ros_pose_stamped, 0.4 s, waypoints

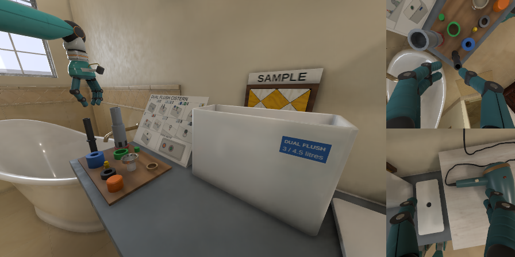R 458 -246 1113, 58 -1 -81, -2 -100 0, 126, tips 0 -75 146, 12 74 147, -12 74 147. L 246 733 1027, 2 -1 -100, -76 -65 -1, 31, tips 0 24 145, 12 -24 146, -12 -24 146. Base. Head 46 17. Camera 174 67 1079, 67 68 -30, 72 -70 0
right_pose: {position: {x: 0.4577, y: -0.2462, z: 1.1133}, orientation: {x: 0.953, y: -0.009, z: 0.304, w: 0.002}}
right_gripper: {position: 0.1261}
right_thumb: {thumb_x: 0.0000, thumb_y: -0.0750, thumb_z: 0.1456}
right_index: {index_x: 0.0115, index_y: 0.0737, index_z: 0.1467}
right_middle: {middle_x: -0.0115, middle_y: 0.0736, middle_z: 0.1467}
left_pose: {position: {x: 0.2463, y: 0.7335, z: 1.0268}, orientation: {x: -0.908, y: 0.418, z: -0.012, w: 0.000}}
left_gripper: {position: 0.0310}
left_thumb: {thumb_x: 0.0000, thumb_y: 0.0239, thumb_z: 0.1447}
left_index: {index_x: 0.0115, index_y: -0.0242, index_z: 0.1461}
left_middle: {middle_x: -0.0115, middle_y: -0.0242, middle_z: 0.1461}
base: {forward: 0.0000, left: 0.0000, turn_left: 0.000}
head: {pan: 0.798, tilt: 0.300}

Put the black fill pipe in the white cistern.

right_pose: {position: {x: 0.4568, y: -0.2458, z: 1.1150}, orientation: {x: 0.952, y: -0.005, z: 0.306, w: 0.001}}
right_thumb: {thumb_x: 0.0000, thumb_y: -0.0749, thumb_z: 0.1456}
right_index: {index_x: 0.0115, index_y: 0.0736, index_z: 0.1468}
left_pose: {position: {x: 0.2161, y: 0.7318, z: 1.0001}, orientation: {x: -0.944, y: 0.330, z: -0.011, w: -0.002}}
left_gripper: {position: 0.0306}
left_thumb: {thumb_x: 0.0000, thumb_y: 0.0255, thumb_z: 0.1448}
left_index: {index_x: 0.0115, index_y: -0.0242, index_z: 0.1471}
left_middle: {middle_x: -0.0115, middle_y: -0.0242, middle_z: 0.1471}
base: {forward: 0.0002, left: -0.0002, turn_left: 0.000}
head: {pan: 0.795, tilt: 0.300}
